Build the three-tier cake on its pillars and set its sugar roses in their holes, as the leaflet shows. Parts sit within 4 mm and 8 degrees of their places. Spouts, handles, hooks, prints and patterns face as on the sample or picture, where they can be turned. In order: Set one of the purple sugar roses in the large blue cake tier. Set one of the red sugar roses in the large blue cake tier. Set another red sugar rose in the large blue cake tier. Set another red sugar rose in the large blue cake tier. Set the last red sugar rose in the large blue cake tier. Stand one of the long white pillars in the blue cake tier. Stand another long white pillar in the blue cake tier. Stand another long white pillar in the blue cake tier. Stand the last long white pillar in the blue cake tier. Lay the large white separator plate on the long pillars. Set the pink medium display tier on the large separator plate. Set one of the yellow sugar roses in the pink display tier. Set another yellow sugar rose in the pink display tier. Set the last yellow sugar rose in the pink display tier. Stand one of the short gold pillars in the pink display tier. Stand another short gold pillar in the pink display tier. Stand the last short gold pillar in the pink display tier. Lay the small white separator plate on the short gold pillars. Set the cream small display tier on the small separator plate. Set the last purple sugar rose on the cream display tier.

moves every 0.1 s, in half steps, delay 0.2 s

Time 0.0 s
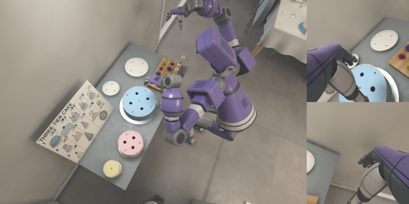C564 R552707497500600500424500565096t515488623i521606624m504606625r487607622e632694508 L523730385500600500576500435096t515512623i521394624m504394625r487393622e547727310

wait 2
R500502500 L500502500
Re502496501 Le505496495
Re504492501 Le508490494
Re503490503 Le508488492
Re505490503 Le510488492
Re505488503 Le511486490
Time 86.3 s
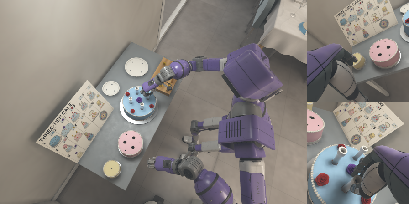C564 R513756386499600500403499477015t515531624i525560625m506561625r490543556e596728432 L530730275500600500598500479096t515512623i521394624m504394625r487393622e608685218

R500500500t500498500i500502500m500501500
R500480500t500498500i500502500m500502500
R500460500t500495500i500507500m500506500r500499502
R500452500t500492500i499510500m500511500r500499505
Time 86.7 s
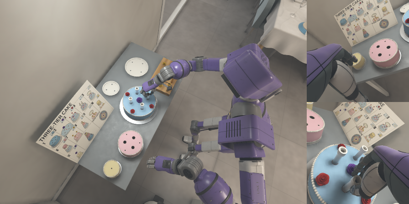C564 R513754386500600500403500477020t514528624i525562626m506564625r490543556e595728432 L529730275500600500598500479096t515512623i521394624m504394625r487393622e608685218

R500456500t501494500m500508500r500497506
R500474500m500504500r500498506
R500490500r500499505
hold
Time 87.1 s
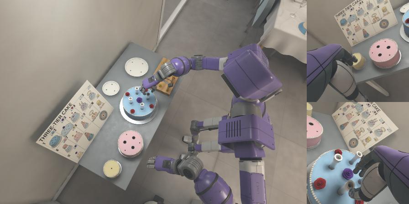C564 R513745386500600500403500477036t515521624i524572626m506573625r490540562e592725433 L529730275500600500598500479096t515512623i521394624m504394625r487393622e608685218

Rr500500502
Rt500501500
Rr500500501
hold
R500502500
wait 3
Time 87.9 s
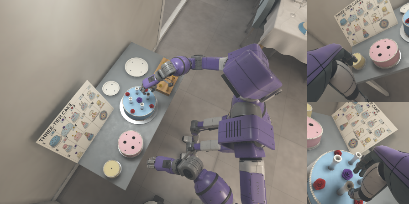C564 R513746386500600500403500477036t515521624i524572626m506573625r490540566e592725433 L529730275500600500598500479096t515512623i521394624m504394625r487393622e608685218

B501498499
B502494495
B504488489
B507482484
B509476480
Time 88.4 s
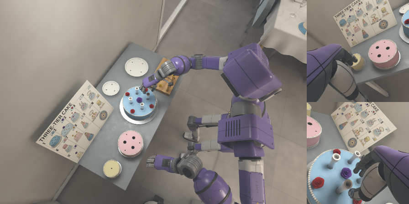C564 R513745390500600500402500479036t515521624i524572626m506573625r490540566e593725436 L528730279500600500598500478096t515512623i521394624m504394625r487393622e606685221

B510472476
B511469473
B512466470
B513464469
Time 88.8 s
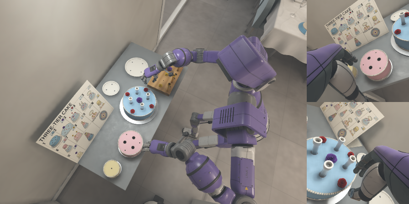C564 R515746411500600500401500486036t515521624i524572626m506573625r490540566e599725451 L522730299500600500596500471096t515512623i521394624m504394625r487393622e596685236

B513465469
B513465470
B511468472
B510471474
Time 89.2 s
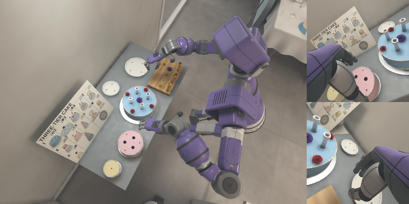C564 R520746438500600500400500495036t515521624i524572626m506573625r490540566e607725471 L517730326500600500593500462096t515512623i521394624m504394625r487393622e585685256

B509476478
B507481483
B505487489
B503492494
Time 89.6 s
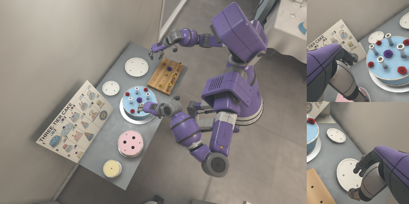C564 R526746458500600500400500502036t515521624i524572626m506573625r490540566e615725484 L515730346500600500590500456096t515512623i521394624m504394625r487393622e577685271

hold
hold
hold
hold
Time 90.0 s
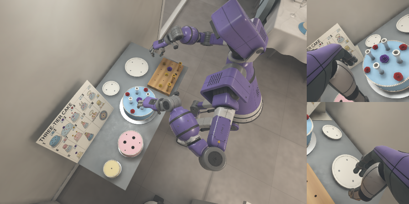C564 R527746461500600500400500503036t515521624i524572626m506573625r490540566e616725486 L515730350500600500589500455096t515512623i521394624m504394625r487393622e577685274

Le501522504
Le502538507
Le504548509
Le503548511
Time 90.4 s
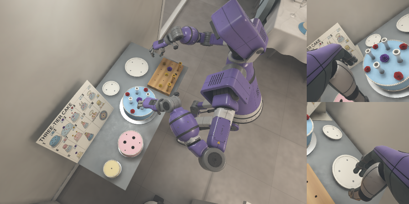C564 R527746461500600500400500503036t515521624i524572626m506573625r490540566e616725486 L515730349500600500589500455096t515512623i521394624m504394625r487393622e577689275

Le503550513
Le504556518
Le502562523
Le500566529
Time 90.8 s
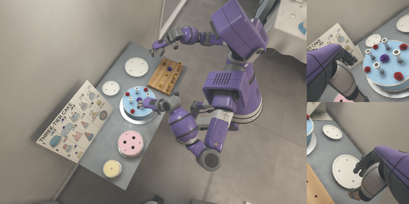C564 R527746461500600500400500503036t515521624i524572626m506573625r490540566e616725486 L515730349500600500589500455096t515512623i521394624m504394625r487393622e578700278

Le501570535
Le499570543
Le497570549
Le496570555
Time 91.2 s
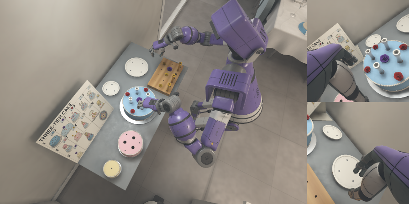C564 R527745461500600500400500503036t515521624i524572626m506573625r490540566e616725486 L515730349500600500589500455096t515512623i521394624m504394625r487393622e578715285

Le495548540
hold
hold
hold
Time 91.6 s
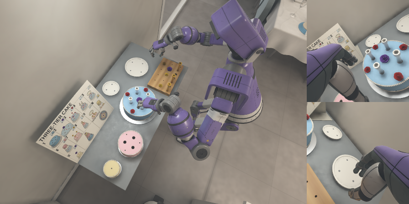C564 R527746461500600500400500503036t515521624i524572626m506573625r490540566e616725486 L515730349500600500589500455096t515512623i521394624m504394625r487393622e577725293

hold
R488512513498504501500 L492508521
R474524526493508502500 L484516543
R458536542487514503500 L476524566502500499500
R446544554480522505500 L469530585505500497500e447512544
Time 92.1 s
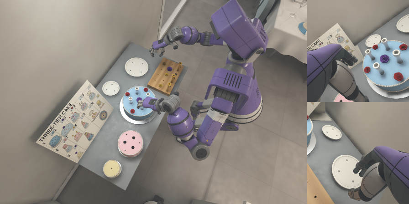C564 R525747463499600499400499505036t515521624i524572626m506573625r490540566e616726486 L514731352500600500589500455096t515512623i521394624m504394625r487393622e574724294

R443550557478526506500 L466534595507500498500e446522562
R445554558478528506500 L465534598507500498500e452528572
R446556554478528506500 L465534598507500498500
R449558552478528506500 L465536598507500498500
